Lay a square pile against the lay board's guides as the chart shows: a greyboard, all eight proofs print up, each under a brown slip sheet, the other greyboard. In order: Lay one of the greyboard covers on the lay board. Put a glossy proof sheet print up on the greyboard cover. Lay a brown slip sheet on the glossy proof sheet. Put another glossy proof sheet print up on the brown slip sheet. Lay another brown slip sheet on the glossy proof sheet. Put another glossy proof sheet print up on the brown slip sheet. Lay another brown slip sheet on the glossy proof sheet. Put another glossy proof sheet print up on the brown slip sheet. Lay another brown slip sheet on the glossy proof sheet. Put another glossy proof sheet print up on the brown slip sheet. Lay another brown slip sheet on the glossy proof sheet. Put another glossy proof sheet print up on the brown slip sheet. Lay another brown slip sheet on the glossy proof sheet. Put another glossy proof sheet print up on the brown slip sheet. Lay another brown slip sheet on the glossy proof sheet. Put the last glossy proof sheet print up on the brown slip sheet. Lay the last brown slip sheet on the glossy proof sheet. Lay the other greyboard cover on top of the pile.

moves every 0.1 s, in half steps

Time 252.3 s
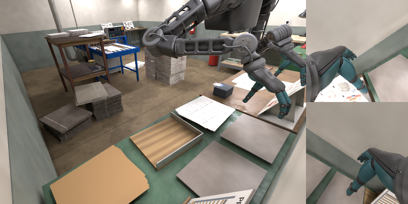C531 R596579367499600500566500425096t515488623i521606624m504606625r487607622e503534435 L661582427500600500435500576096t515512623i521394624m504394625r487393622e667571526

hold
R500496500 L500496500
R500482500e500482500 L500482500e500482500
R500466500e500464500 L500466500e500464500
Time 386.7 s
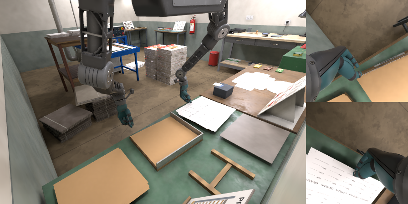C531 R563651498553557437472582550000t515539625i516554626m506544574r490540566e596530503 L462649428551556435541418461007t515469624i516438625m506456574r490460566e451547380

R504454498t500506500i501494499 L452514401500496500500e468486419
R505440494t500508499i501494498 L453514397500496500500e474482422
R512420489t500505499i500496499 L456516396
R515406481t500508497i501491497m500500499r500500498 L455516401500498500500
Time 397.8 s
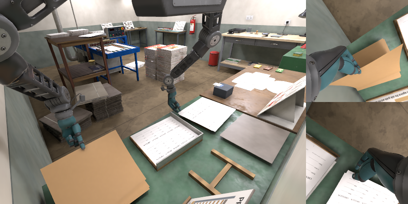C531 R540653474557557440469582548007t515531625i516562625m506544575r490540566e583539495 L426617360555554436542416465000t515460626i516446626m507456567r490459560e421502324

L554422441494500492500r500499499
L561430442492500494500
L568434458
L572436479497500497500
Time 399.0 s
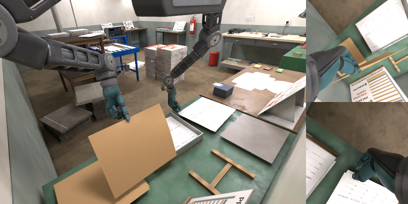C531 R540653474557556440469582548007t515531625i516562625m506544575r490540566e582539495 L476591371552549430535413466000t515460626i516446626m507456566r490458559e430505319

L580502582502504501500
L576502584502504501500
L573504584
L571506584502502501500
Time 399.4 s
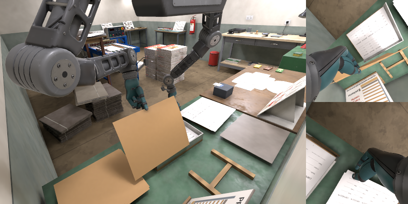C531 R540653474557556440469582548007t515531625i516562625m506544575r490540566e583539495 L492591389550550429535414464000t515460626i516446626m507456566r490458559e447528330

L563506581503502503500
L554506576504500501500
L538504557
L524504538502500501500
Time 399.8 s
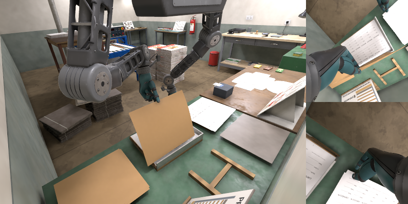C531 R540653474557556440469582548007t515531625i516562625m506544575r490540566e583539495 L504592405549552430536415462000t515460626i516446626m507456566r490458559e458540344

L512502517
hold
L500500500
hold
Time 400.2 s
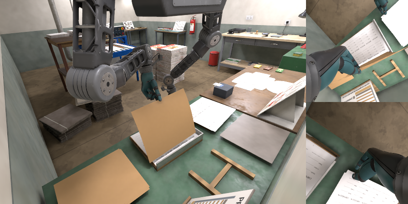C531 R540653474557556440469582548007t515531625i516562625m506544575r490540566e583539495 L505593408549552430537415462000t515460626i516446626m507456566r490458559e460542347

hold
hold
hold
hold
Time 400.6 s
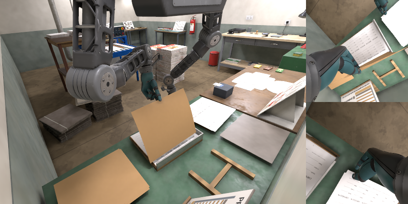C531 R540653474557556440469582548007t515531625i516562625m506544575r490540566e583539495 L505593408549553430536415462000t515460626i516446626m507456566r490458559e460542346

hold
hold
hold
hold
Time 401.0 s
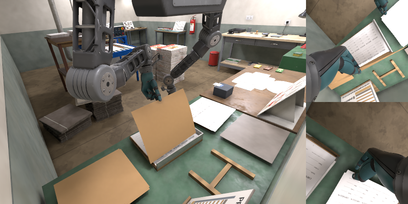C531 R540653474557556440469582548007t515531625i516562625m506544575r490540566e583539495 L505593408549553430536415462000t515460626i516446626m507456566r490458559e460541346

hold
hold
hold
hold
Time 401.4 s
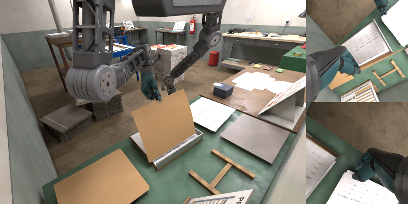C531 R540653474557556440469582548007t515531625i516562625m506544575r490540566e583539495 L505593408549552430536415462000t515460626i516446626m507456566r490458559e460541346

hold
hold
hold
hold
